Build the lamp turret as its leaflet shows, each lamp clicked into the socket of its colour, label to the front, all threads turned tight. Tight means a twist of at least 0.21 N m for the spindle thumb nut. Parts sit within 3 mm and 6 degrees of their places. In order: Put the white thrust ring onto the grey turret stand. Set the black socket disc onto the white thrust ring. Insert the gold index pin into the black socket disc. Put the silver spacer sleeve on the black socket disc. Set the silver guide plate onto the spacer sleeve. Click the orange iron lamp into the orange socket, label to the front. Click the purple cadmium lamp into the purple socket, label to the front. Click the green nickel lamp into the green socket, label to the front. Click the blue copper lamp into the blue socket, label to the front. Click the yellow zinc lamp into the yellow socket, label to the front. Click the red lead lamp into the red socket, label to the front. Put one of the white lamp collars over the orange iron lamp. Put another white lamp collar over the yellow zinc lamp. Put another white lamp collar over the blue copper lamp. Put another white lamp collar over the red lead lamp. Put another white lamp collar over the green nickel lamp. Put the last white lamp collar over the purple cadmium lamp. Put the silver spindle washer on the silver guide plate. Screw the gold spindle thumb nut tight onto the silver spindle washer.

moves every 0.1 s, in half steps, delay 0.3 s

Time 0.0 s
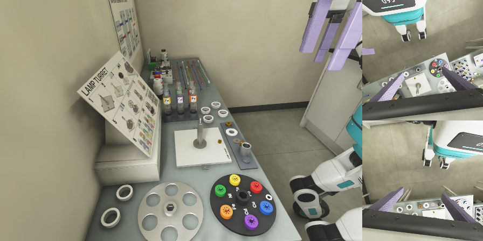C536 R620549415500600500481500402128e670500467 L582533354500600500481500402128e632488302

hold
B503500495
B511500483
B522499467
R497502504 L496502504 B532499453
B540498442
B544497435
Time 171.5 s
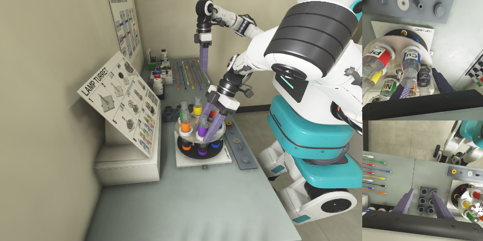C536 R527576470500600500506500400060e585534511 L515604372456588485532500405063e544513314

L501406502500500500485e532464484
L520404508502496495500e534464492
L541418520504492487500e526470503
L569456535507490483500
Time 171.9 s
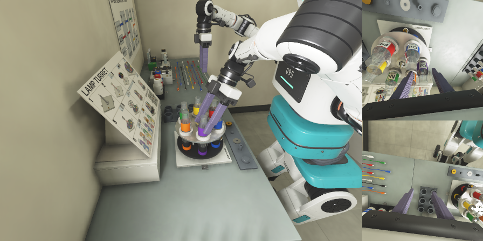C536 R527576470500600500506500400060e585534511 L515589372456589485532500405063e549508310

L590494546506488481500
L598524549507488479500
L596544548509488478500e491504540
L587562544512488479500e487512536
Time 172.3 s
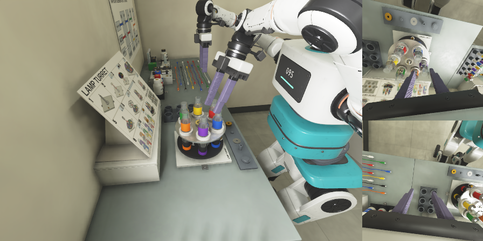C536 R527576470500600500506500400060e585534511 L529578379468594486539500408048e552503314

L578574539512488479500e479522533
L564588533512486479500e469534527
L551596526512486479500e465542520
L534602519513490480500e463550512
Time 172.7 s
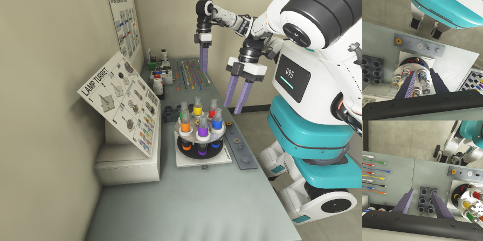C536 R527576470500600500506500400060e585534511 L549590389484598491547500412048e549505323

L519606511512492483500e463554507
L509596504508494489500
L504580503
L500554500
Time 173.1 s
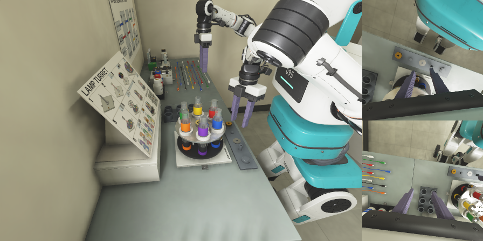C536 R527576470500600500506500400060e585534511 L557613393499600498555499416048e542516327

L500528500
L500512500
L500506500
hold
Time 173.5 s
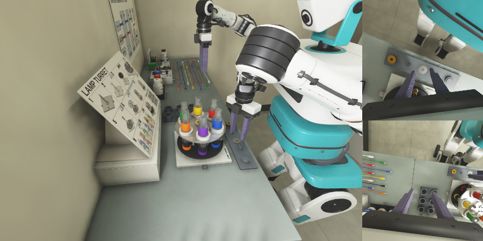C536 R527576470500600500506500400060e585534511 L557626393501600500556499417048e538522330

hold
L500516500
L502530499
L502530499
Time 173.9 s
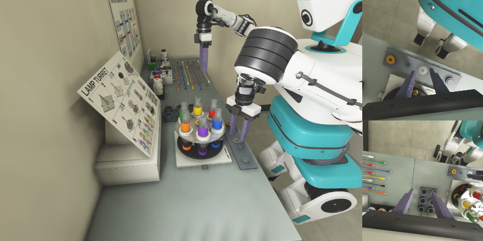C536 R527576470500600500506500400060e585534511 L557626393500600500556500417048e538522331

L500522500
L500512500
hold
hold
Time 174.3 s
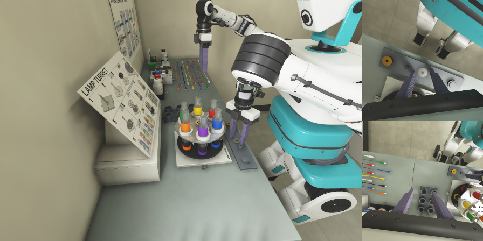C536 R527576470500600500506500400060e585534511 L557632393500600500556500417048e537525333

L500500500500500500460
L500500500500500500460
L500500500500500500460
L500500500500500500460
L500500500500500500490
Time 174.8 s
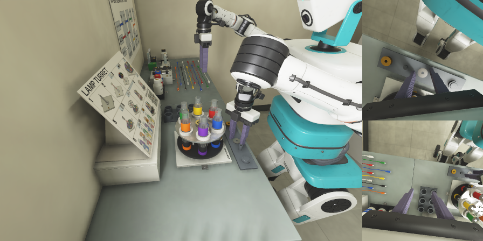C536 R527576470500600500506500400060e585534511 L557633393500600500556500417045e537526333

L500500500500500500490
L500496500500500500490
L500480500
L500458500
L500430500e518462478
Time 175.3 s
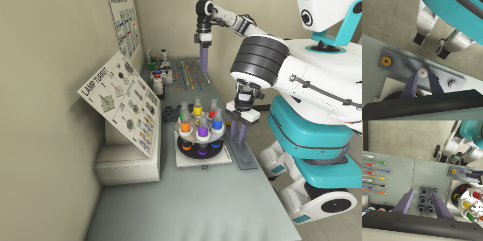C536 R527576470500600500506500400060e585534511 L557633393500600500556500417032e537525333

L500406500
L497396499
L491396500
L479398499
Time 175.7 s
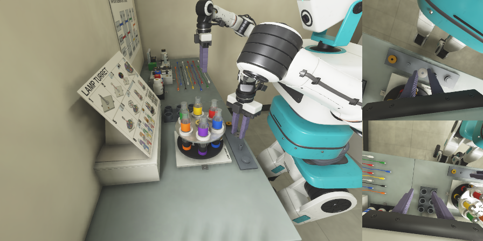C536 R527576470500600500506500400060e585534511 L557618393500600500556500417032e540518327

L467402496
L452410497e516478479
L440416496
L428426494498500501500
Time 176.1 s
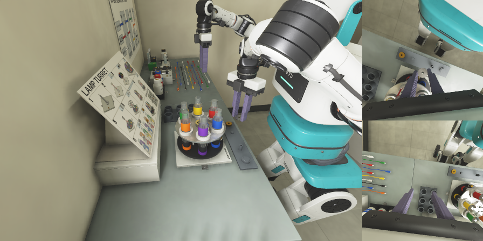C536 R527576470500600500506500400060e585534511 L553595393500600500556500417032e544512320

L416440493
L405464494
L403490493
L412528495e482526509
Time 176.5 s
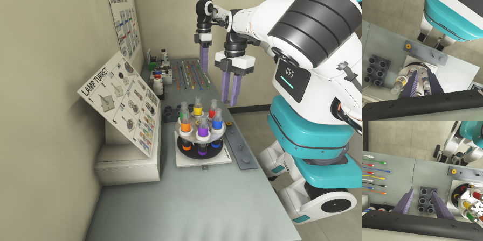C536 R527576470500600500506500400060e585534511 L538579392501600500556499417032e545510317

L428560496e481530507
L454570498
L479564499
L493546499
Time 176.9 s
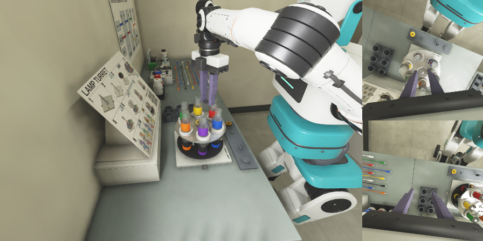C536 R527576470500600500506500400060e585534511 L519583390501600499556499417032e541516319

L497526499
L500512500
L500504500
hold
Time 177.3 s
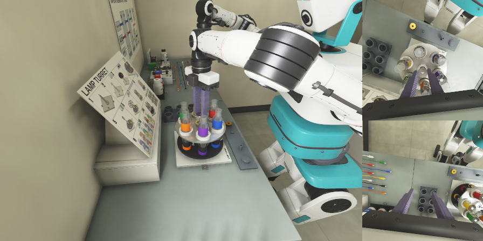C536 R527576470500600500506500400060e585534511 L516594390500600500556500417032e539521319

hold
L500506500
L499512498
L499514498
L500510500
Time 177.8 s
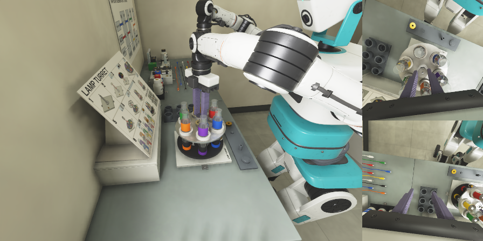C536 R527576470500600500506500400060e585534511 L516595390500600500556500417032e539521319

L500508500
L500510500
L500516500
L500520500
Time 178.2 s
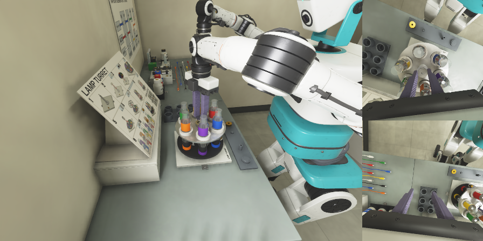C536 R527576470500600500506500400060e585534511 L516597390500600500556500417032e538522319

L500518500
L500514500
L500508500
hold
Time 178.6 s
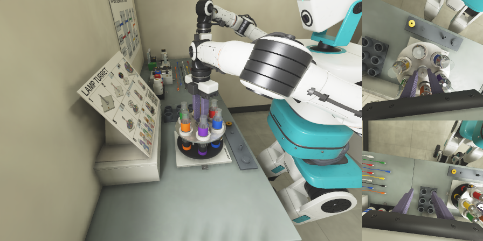C536 R527576470500600500506500400060e585534511 L516601390500600499556499417032e537524319

hold
L500502500500500500512
hold
hold
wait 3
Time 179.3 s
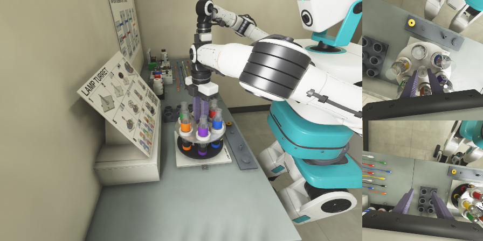C536 R527576470500600500506500400060e585534511 L516602390500600500556500417032e537525319

R504502491501500502486 L500488500
R512508476 L500470500
R526522458 L500444500
R535544440e498502501 L500416500e519462502
